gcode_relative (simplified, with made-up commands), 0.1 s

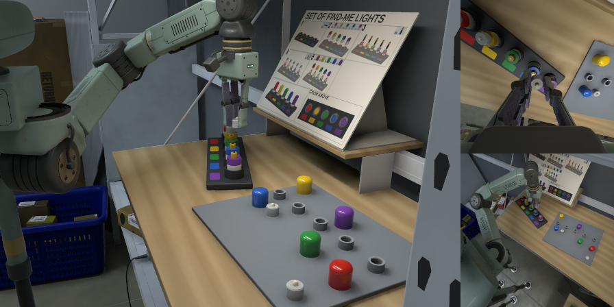R 632 92 133, 0 -1 -100, 48 -88 1, 22. Base. Camera 426 -828 376, 19 92 -33, 98 -20 -1

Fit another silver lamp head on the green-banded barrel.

G91 G1 X0.3 Y17.6 Z-1.8 A0.0 B0.0 C0.0 S13.8
